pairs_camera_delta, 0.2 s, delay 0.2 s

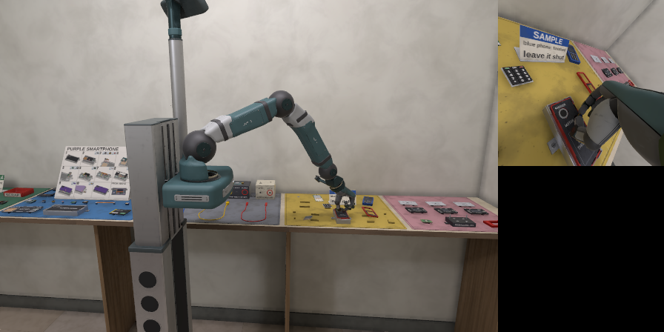R 426 205 1463, -1 96 27, 94 -9 33, 0, tips 17 34 106, 19 56 108, 7 43 69. Base. Camera 1405, -1 -98 -22

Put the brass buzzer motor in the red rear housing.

position x=-1 y=+6 z=+2 grip=-1 thumb thumb_x=+0 thumb_y=+1 thumb_z=-1 index index_x=+0 index_y=-1 index_z=+0 middle middle_x=+0 middle_y=+0 middle_z=+0 | base forward=+0 left=+0 turn_left=+0.0
